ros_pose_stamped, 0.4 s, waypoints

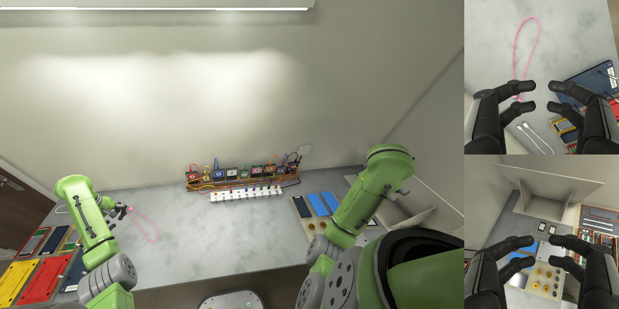R 356 -590 333, 16 -62 -76, -97 -26 1, 20, tips 18 -18 131, 18 18 131, -18 18 131, -18 -18 131. L 467 444 134, 0 0 -100, -85 52 0, 17, tips 19 17 131, 18 -16 131, -18 -16 131, -18 16 131. Base. Camera 114 -10 804, 71 -11 -69, -15 -99 0
right_pose: {position: {x: 0.3560, y: -0.5900, z: 0.3325}, orientation: {x: 0.746, y: -0.571, z: 0.271, w: 0.211}}
right_gripper: {position: 0.0201}
right_thumb: {thumb_x: 0.0180, thumb_y: -0.0178, thumb_z: 0.1309}
right_index: {index_x: 0.0184, index_y: 0.0183, index_z: 0.1309}
right_middle: {middle_x: -0.0184, middle_y: 0.0180, middle_z: 0.1307}
right_ring: {ring_x: -0.0184, ring_y: -0.0181, ring_z: 0.1309}
left_pose: {position: {x: 0.4667, y: 0.4436, z: 0.1345}, orientation: {x: 0.490, y: -0.872, z: 0.000, w: 0.003}}
left_gripper: {position: 0.0166}
left_thumb: {thumb_x: 0.0187, thumb_y: 0.0165, thumb_z: 0.1308}
left_index: {index_x: 0.0184, index_y: -0.0161, index_z: 0.1306}
left_middle: {middle_x: -0.0184, middle_y: -0.0164, middle_z: 0.1310}
left_ring: {ring_x: -0.0184, ring_y: 0.0164, ring_z: 0.1310}
base: {forward: 0.0000, left: 0.0000, turn_left: 0.000}

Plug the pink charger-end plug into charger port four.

right_pose: {position: {x: 0.3562, y: -0.5920, z: 0.3313}, orientation: {x: 0.746, y: -0.571, z: 0.270, w: 0.210}}
right_gripper: {position: 0.0205}
right_thumb: {thumb_x: 0.0178, thumb_y: -0.0179, thumb_z: 0.1311}
right_index: {index_x: 0.0184, index_y: 0.0182, index_z: 0.1310}
right_middle: {middle_x: -0.0184, middle_y: 0.0177, middle_z: 0.1307}
right_ring: {ring_x: -0.0184, ring_y: -0.0181, ring_z: 0.1310}
left_pose: {position: {x: 0.5640, y: 0.4347, z: 0.0914}, orientation: {x: 0.487, y: -0.874, z: 0.000, w: -0.003}}
left_gripper: {position: 0.0163}
left_thumb: {thumb_x: 0.0187, thumb_y: 0.0159, thumb_z: 0.1308}
left_index: {index_x: 0.0184, index_y: -0.0162, index_z: 0.1306}
left_middle: {middle_x: -0.0184, middle_y: -0.0170, middle_z: 0.1311}
left_ring: {ring_x: -0.0184, ring_y: 0.0168, ring_z: 0.1311}
